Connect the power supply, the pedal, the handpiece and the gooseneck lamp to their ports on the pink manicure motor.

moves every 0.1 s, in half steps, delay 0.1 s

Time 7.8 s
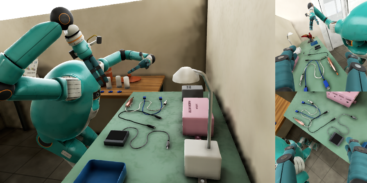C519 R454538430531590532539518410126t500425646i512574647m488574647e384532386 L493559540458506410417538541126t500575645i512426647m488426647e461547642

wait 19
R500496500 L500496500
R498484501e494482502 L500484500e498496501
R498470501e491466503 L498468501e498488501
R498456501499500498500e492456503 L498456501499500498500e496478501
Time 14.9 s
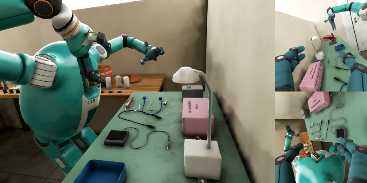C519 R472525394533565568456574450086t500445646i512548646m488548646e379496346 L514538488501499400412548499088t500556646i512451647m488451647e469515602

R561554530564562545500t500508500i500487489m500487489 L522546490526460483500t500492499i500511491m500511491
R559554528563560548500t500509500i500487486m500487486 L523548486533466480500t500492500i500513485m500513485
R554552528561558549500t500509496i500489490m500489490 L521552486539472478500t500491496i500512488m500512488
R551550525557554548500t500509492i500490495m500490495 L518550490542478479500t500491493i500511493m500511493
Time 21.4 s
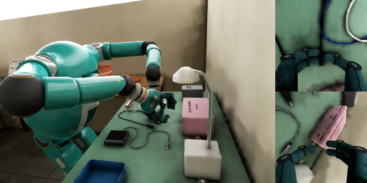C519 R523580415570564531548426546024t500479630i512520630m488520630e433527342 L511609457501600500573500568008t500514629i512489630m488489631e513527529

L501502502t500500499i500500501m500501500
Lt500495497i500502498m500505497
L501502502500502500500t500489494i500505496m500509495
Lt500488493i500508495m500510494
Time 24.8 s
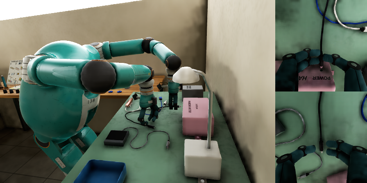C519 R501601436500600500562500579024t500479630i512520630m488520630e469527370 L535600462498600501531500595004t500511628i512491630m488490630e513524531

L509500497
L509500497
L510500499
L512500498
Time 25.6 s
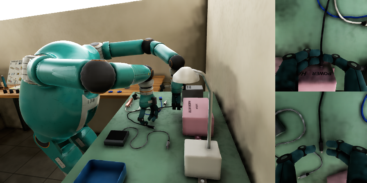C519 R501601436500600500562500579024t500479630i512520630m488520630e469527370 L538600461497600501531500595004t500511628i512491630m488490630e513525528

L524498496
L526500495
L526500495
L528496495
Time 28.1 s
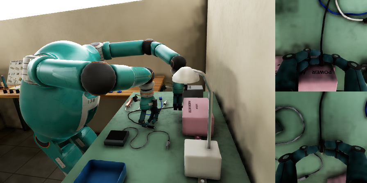C519 R501604435500600500561500579017t500483629i512517630m488517630e468528370 L539600460497600501531500595004t500511628i512491630m488491630e513525528

R500510500
R500510500
R500512500
R500512500
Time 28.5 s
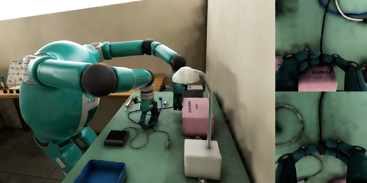C519 R501606435500600500561500579020t500481629i512518630m488518630e469530370 L539600460497600501531500595004t500511628i512491630m488491630e513525528

R498510501
R500510500
R499512498
R499498498 L500500500500500500500
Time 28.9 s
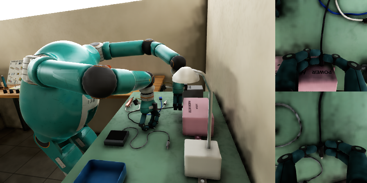C519 R501608436500600500561500579019t500481629i512518630m488518630e469531370 L539600460497600501531500595004t500511628i512491630m488491630e513525528

R497498499
R500500500
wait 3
Rt500505500i500495500m500495500
hold
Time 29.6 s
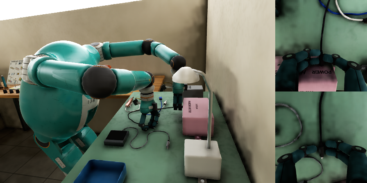C519 R501607435500600500561500579020t500481629i512518630m488518630e468531370 L539600460497600501531500595004t500511628i512491630m488491630e513525528

R500502500i500495500
Rt500503500i500495500m500495500
R500504500t500503500i500495500
Rt500498500i500495500m500501500
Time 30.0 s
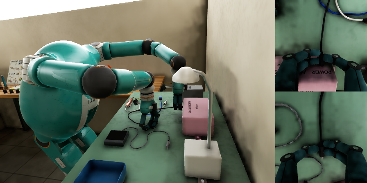C519 R501607435500600500561500579010t500486629i512513630m488513630e469531370 L539600460497600501531500595004t500511628i512491630m488491630e513525528

Rt500499500i500501500m500499500
R499502498t500504497i500498498m500496498
Rt500509495i500495497m500492497
Rt500512493i500491495m500490495
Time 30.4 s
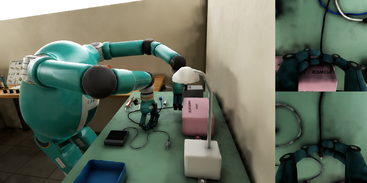C519 R501607435500600500561500579007t500486628i512510630m488511630e469531370 L539600460497600501531500595004t500511628i512491630m488491630e513525528

hold
Rt500510495i500490495m500490495
hold
R496498501t500514492i500486492m500486492 Lt500485490i500513492m500514492
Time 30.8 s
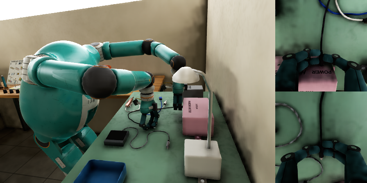C519 R501608435500600500561500579005t500489627i512510630m488511630e469531370 L539600460497600501531500595004t500511628i512491630m488491630e513525528

R493494505t500516490i500485491m500485491 Lt500494495i500503496m500504496
R488486508500504500500m500484491 L502500499t500506501i500492500m500493500
R479480514500510500500 Lt500510502i500488501m500489501
R466482518500518500500 L500498500t500511502i500488501m500488501
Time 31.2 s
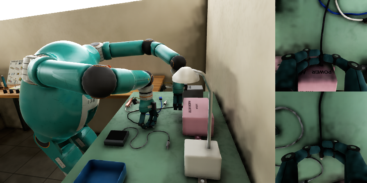C519 R499605437500600500563500578004t500490627i512510630m488511630e469530370 L539600460497600501531500595010t500514628i512487629m488487630e513525528

R453488525500526500500i500484491m500484490 L496492501i500493501m500493500
R445494532500536500500t500516490 L491484503500498500500t500503500i500498500
R440498535500540500500 L486478507500492500500t500499500
R440500535500542500500 L484476516500482500500t500499500
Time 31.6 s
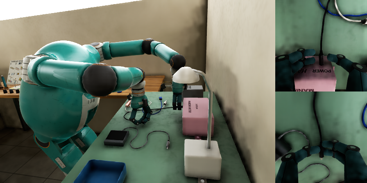C519 R490603441500600500576500565004t500490627i512509630m488511630e469530371 L538599461497600501531500595028t500523629i512478631m488479630e513524529

R442502535500540500500e513506519 L481476526500468500500
R448506528501532502500 L481480536500454500500
R461510522501522502500 L482486544499440498500
R472514516501514502500 L482492551499432498500e493480553
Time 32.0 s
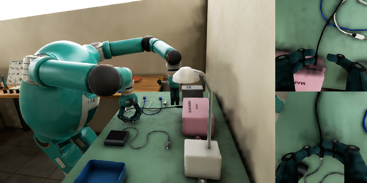C519 R477604449500600500592500540004t500490627i512509630m488511631e472533376 L534593467498600501503499600027t500522629i512479631m488478630e513520539

R479514512500508500500 L480498553500428500500
R486512507 L480500553500426500500
R489510506 L480502553500426500500
L480504553500426500500
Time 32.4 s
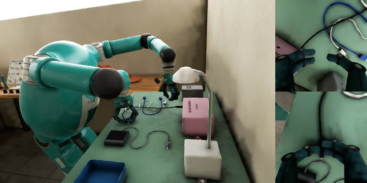C519 R473607451500600500594500535004t500490627i512509630m488511631e473536377 L530593479499600500451500587027t500522629i512479631m488478630e510517551

L480510553500428500500e483490550
R500500500 L483516550500434500500e485492541
L488522544500442500500
L492526537500456500500
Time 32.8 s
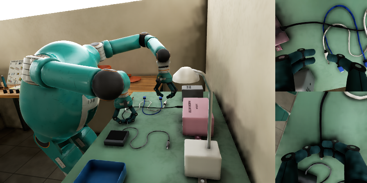C519 R473607451500600500594500535004t500490627i512509630m488511631e473536378 L526595490500600500415500552027t500522629i512479631m488478630e507516561

L497526527500470500500
L500522519500484500500
L501518510
L502510506
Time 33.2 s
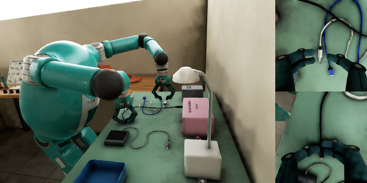C519 R473607451500600500594500535004t500490627i512509630m488511631e473536378 L526600495500600500406500535027t500522629i512479631m488478630e506518564

hold
hold
hold
L502510499t500499500i500501500m500501500
L504520499t500496498i500503499m500503499
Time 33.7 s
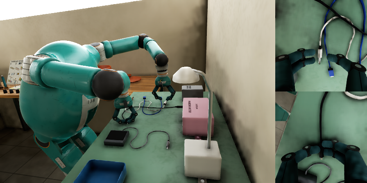C519 R473607451500600500594500535004t500490627i512509630m488511631e473536378 L526601496500600500406500535027t500522629i512479631m488478630e506519564

L504528499t500499500i500501500m500501500
L503528497t500496498i500503499m500503499
L505524496t500501501i500500501m500500501
L509514497
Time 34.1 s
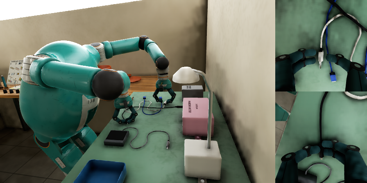C519 R473607451500600500594500535004t500490627i512509630m488511631e473536378 L526606495500600500406500535022t500520629i512481630m488480630e507521563

L515506495
L521502493
L523502492
L519504493
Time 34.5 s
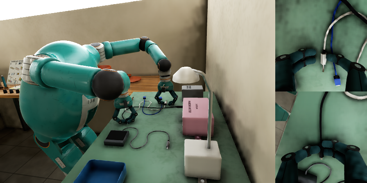C519 R473607451500600500594500535004t500490627i512509630m488511631e473536378 L530608494500600500406500535023t500521629i512480631m488480631e507523561

L511506496
L504506499
hold
L500502500
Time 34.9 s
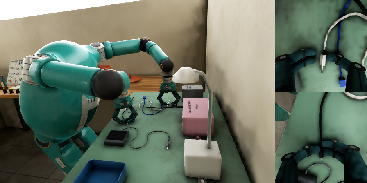C519 R473607451500600500594500535004t500490627i512509630m488511631e473536378 L532609493500600500406500535024t500521629i512480631m488480631e508524559

hold
Li500499500
Lt500496500i500504500m500504500
L500502500500502500500t500495500i500505500m500505500
Li500505500m500505500
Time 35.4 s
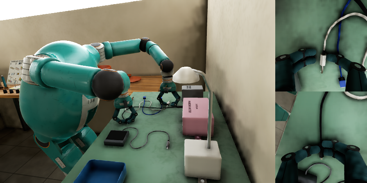C519 R473607451500600500594500535004t500490627i512509630m488511631e473536378 L532609493500600500406500535022t500520629i512481631m488481631e508524559

Lt500497500i500505500m500505500
L500500500t500497500i500505500m500505500
Li500505500m500505500
L500502500t500502500i500505500m500501500
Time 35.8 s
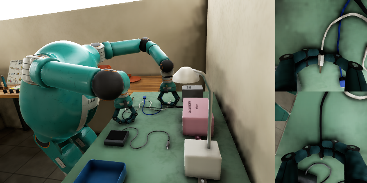C519 R473607451500600500594500535004t500490627i512509630m488511631e473536378 L532609493500600500407500536011t500515629i512488631m488487631e508524559

Li500502500m500499500
Lt500496498i500503498m500504498
Lt500490495i500505496m500507496
L500500500t500486493i500508495m500510495
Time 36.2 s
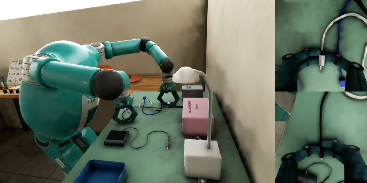C519 R473607451500600500594500535004t500490627i512509630m488511631e473536378 L532610493500600500407500536009t500515629i512491630m488489630e508524559

Lt500489493
Lt500489494i500509495m500510495
Lt500487492i500511494m500512494
Rt500510494i500490494m500489494 L500494500t500483489i500514492m500515492
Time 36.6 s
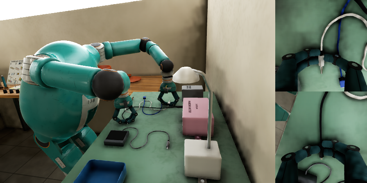C519 R473607451500600500594500535004t500490627i512509630m488511631e473536378 L532610493500600500407500536006t500513628i512491630m488489630e508524559

R500498500t500499500i500502498m500500498 L500488500t500482488i500515491m500516491
Rt500490503i500510500m500508500 L498476494500506500500
R500496500t500489503i500511500m500509499 L495464487500516500500
R500494500t500490502i500509501m500509500 L492450477500530500500
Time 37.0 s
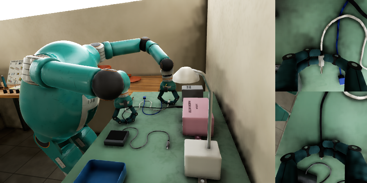C519 R473607451500600500594500535009t500487628i512512630m488513630e473536378 L532607493500600500407500537005t500513628i512491629m488490630e508523560

R501490497500502500500t500496500i500504500m500504500 L488442466503542501500
R509476490500504500500i500501500 L484444453503556501500
R519460481500508500500t500501500 L480452441501566502500e511480458
R534448463500514500500 L478466431501570502500e513484447
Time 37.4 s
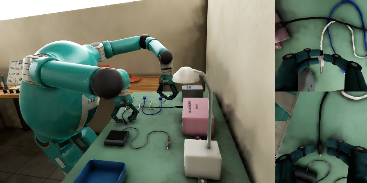C519 R474603450501600500594500533026t500478629i512521630m488521630e472532375 L529594484499600501427499569005t500513628i512491629m488490630e510517553

R549444445500518500500 L476480426501570502500
R564452427500524500500 L473496421501568502500
R574462415500528500500 L474506420498568501500
R581478409500528500500 L476520424498568501500
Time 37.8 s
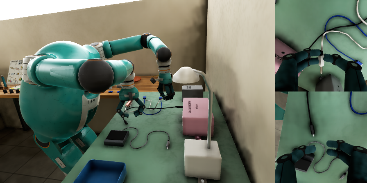C519 R485592437501600500598499518025t500479629i512521630m488521630e464524364 L524591468498600501471498596005t500513628i512491629m488490630e513518539

R584492405498528501500e464484464 L480528431500566500500e506520430
R583504404498528501500 L492532441500556500500e502520438
R581512404500526500500 L505530454498542501500e500520451
R571522412499524498500 L517526469498526501500
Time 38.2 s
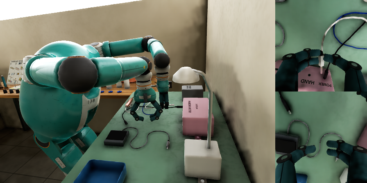C519 R503591417499600500600501497025t500479629i512521630m488521630e457523358 L520597454498600501515499599005t500513628i512491629m488490630e513523525

R559526425497520499500 L523516481500514500500
R540530444497514499500 L522508490500506500500
R523530462499508498500 L515504495
R511522477499504498500 L508502499
